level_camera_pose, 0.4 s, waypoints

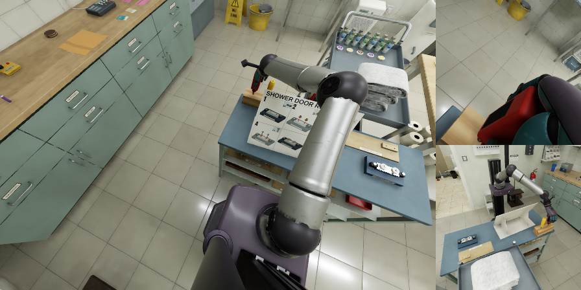R 216 644 705, -4 100 3, 24 -2 97, 41, tips 22 19 124, 20 76 125, 4 74 125, -12 68 122, -28 71 110. Base. Camera 1581, 0 90 44, 100 0 0
R554661426496600503524498597041t500500500i500500500m500500500r500500500l500500500 B500500500

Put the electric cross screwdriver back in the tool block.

R554661426496600503524498597068t493487500i501512500m500513500r500519500l500517500
